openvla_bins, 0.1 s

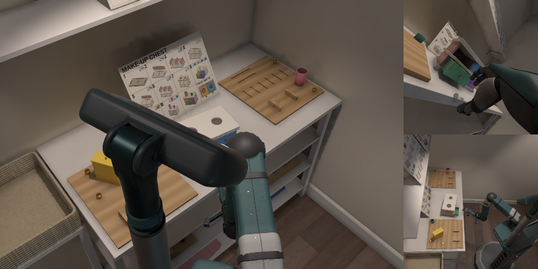R 71 185 1429, -6 4 100, -6 -100 4, 67, tips 14 13 126, 23 97 120, 4 93 125. Base. Camera 1980, 0 -69 -73

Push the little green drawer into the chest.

128 129 128 126 128 128 176 128 128 128 128 128 128 128 128 128 128 128 128
